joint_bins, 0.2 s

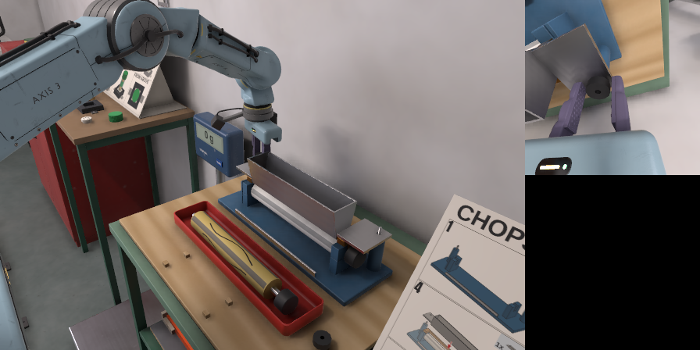R joints -18 66 -4 52 -16 74 3, 725 190 118, 0 0 -100, 17 99 0, 35. Torso joints 580. Base. Camera 213 -495 533, 53 69 -49, 79 -61 1

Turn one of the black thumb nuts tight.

136 123 147 140 112 120 53 123 128 128 128 128
